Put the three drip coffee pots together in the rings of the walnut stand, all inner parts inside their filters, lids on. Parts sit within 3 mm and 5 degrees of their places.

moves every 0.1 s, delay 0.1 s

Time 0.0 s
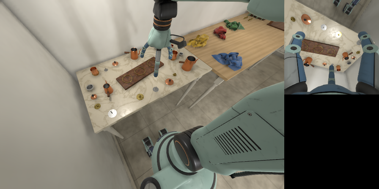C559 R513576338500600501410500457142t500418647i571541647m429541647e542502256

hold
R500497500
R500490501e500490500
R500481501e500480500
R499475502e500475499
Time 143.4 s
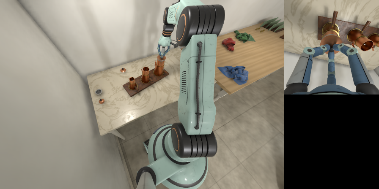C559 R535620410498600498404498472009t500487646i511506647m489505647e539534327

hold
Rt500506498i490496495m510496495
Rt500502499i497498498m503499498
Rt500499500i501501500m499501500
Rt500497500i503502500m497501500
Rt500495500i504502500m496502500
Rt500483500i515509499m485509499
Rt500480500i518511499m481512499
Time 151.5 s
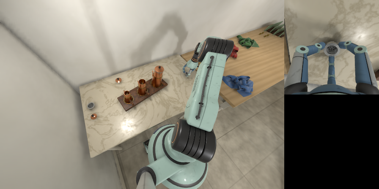C559 R604667407500600500404500472040t500473646i525514646m476514646e574563337

R482475471
R477476463
R474477460
R472479461
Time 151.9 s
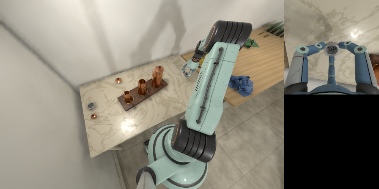C559 R596657393500600500404500472040t500473646i525514646m476514646e570545330

R471480462
R469481463
R467481463
R466482464
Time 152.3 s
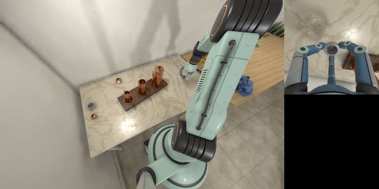C559 R585649379500600500404500472040t500473646i525514646m476514646e561528318

R465483465
R463483468
R462484470
R461484471
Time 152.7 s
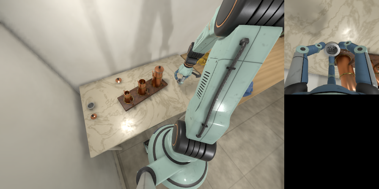C559 R568640361500600500404500472040t500473646i525514646m476514646e552516305

R459485472
R457486474
R456487476
R455487478
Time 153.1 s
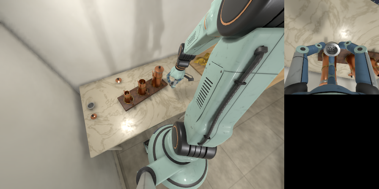C559 R552635350500600500404500472040t500473646i525514646m476514646e543508291

R453487480
R452488483
R451490485
R450491487
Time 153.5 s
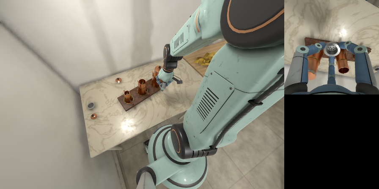C559 R529628340500600500404500472040t500473646i525515646m476514646e538505280

R449492489
R448493492
R448495493
R447497496
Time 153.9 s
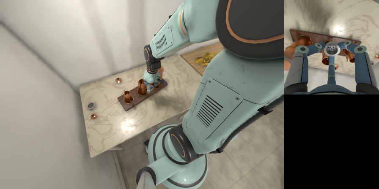C559 R510626335500600500404500472040t500473646i525515646m476514646e534504276

R446499497
R447501499
R447502501
R452504502500500500500
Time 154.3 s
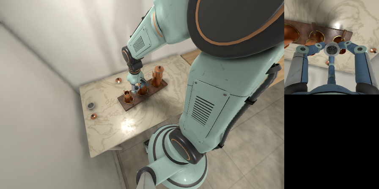C559 R484625333500600500404500472040t500473646i525515646m476514646e527506280

R462505503
R474506503
R489507502
R497506501
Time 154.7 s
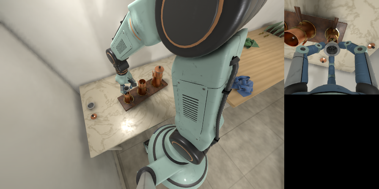C559 R470628334501600500404500472040t500473646i525515646m476514646e518510285

R500503500500500501500
hold
Ri488492496
hold
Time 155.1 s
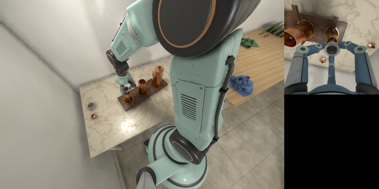C559 R470629334500600500404500472040t500473646i525515646m476514646e517510286

hold
hold
hold
R498509501
R496517503
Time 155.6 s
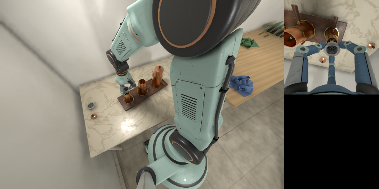C559 R470629334500600500404500472040t500473646i525514646m476514646e517510286

R497518502
R499514501
R500512500
R501510500
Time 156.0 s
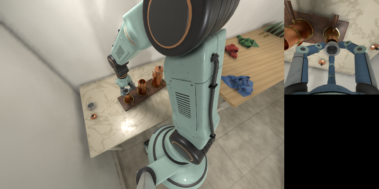C559 R469636334500600500404500472040t500473646i525514646m476514646e514513290

R501510500
R501510500
R500507500
hold
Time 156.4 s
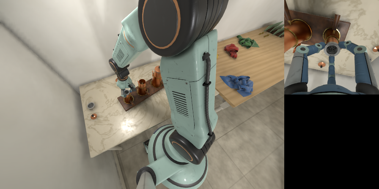C559 R469640335500600500404500472040t500473646i525514646m476514646e512515292

hold
Rt500508497i490494496m510495496
Rt500503499i497498499m503498499
Rt500499500i501501500m499500500
Rt500497500i503502500m497502500
Rt500495500i504502500m496502500
Rt500493500i505503500m494503500
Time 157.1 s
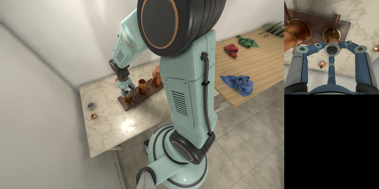C559 R469641335500600500404499472044t500471646i527515646m474515646e512515292

Ri503502500m496502500
hold
R500498500
R500489500
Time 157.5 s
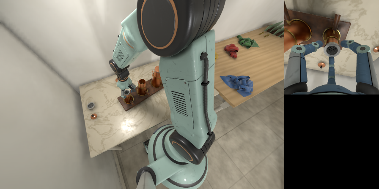C559 R469641335500600500404500472055t500464646i531518646m469517646e512515292

R498481499
R487479493
R474482485
R464489480
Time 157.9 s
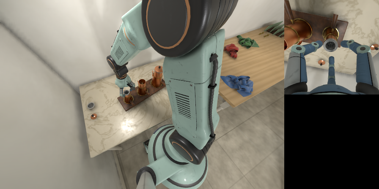C559 R467634333499600500404499472055t500464646i531518646m469518646e513513289

R459496478
R457502477
R458505477
R458507477
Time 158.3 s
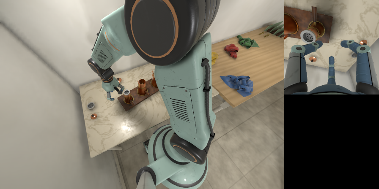C559 R450632324500600500404500472055t500464646i531518646m469518646e506514286

R459509478
R460513478
R460516478
R461518479
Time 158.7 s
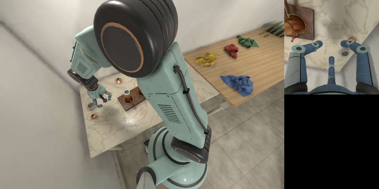C559 R432636313500600500404500472055t500464646i531518646m469518646e495520285

R463521480
R464525480
R468526482
R475523486
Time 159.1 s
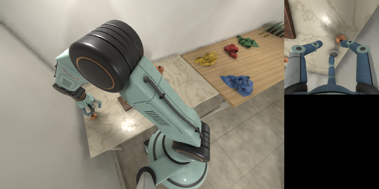C559 R415646304500600500404500472055t500464646i531518646m469518646e481530283

R482520490
R491516496
R497512499
R500506500
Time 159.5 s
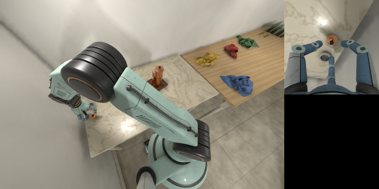C559 R407655299500600500404500472055t500464646i531518646m469518646e473538282

hold
hold
hold
R500511501t500511500i490494500m510494500
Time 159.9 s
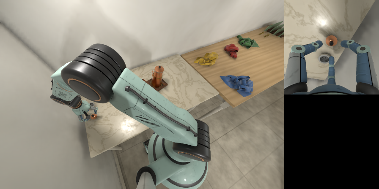C559 R407656299499600500404499472055t500464646i531518646m469518646e473539282

R500521501
R499523501t500512500i490494500m510494500
R499518500t500502499i496498499m503498499
R500511500t500506498i492496497m508496497
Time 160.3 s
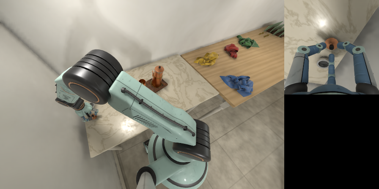C559 R407664299500600499404499472032t500476646i521512647m479512646e470543283

R501505500t500501500i498499500m502499500
Rt500505499i495497498m506497498
Rt500507497i492495496m509495496
Rt500499500i500500501m500500501
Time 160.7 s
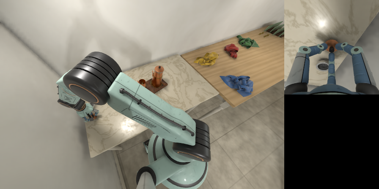C559 R407666299499600499404499472022t500480645i516509645m484509645e469544283

Rt500501500i497499500m502499500
Rt500497502i503502502m497502502
Rt500503500i496498499m503498499
Rt500498502i505502502m495503502
hold
Rt500502501i499499502m501500502
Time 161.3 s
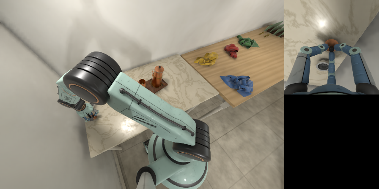C559 R407666299499600499404499472020t500481646i515509645m485509645e469544283

Rt500504500i497499501m503498501
Rt500505500i496498500
Rt500505500i495497500m505497500
Rt500505500m505497500
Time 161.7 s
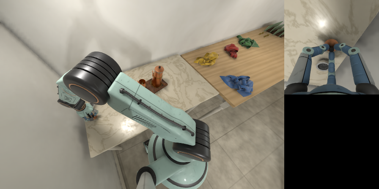C559 R407666299499600499404499472016t500484646i514508647m486508647e469544283

Rt500505500i495497500m505497500
Rt500502499i496498498m503498498
Rt500505497i492495495m507496495
Rt500509495i488493492m511493492
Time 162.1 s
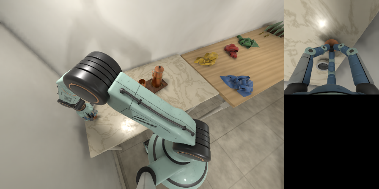C559 R407666299499600499404499472011t500486647i512507648m488507647e469544283

Rt500509495
R501498500m511494494
R505488503i490494494
R512477507
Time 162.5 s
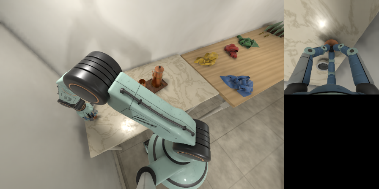C559 R407665299499600499404499472009t500487646i511506646m489506646e470544283

R523470513
R533468518
R538468520
R540470521
